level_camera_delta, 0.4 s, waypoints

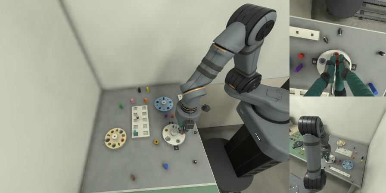R 139 654 336, 0 100 0, 82 0 -57, 11. Base. Camera 711, -7 74 67, 100 9 0

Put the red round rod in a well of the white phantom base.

R501509506500500500496 B500500500
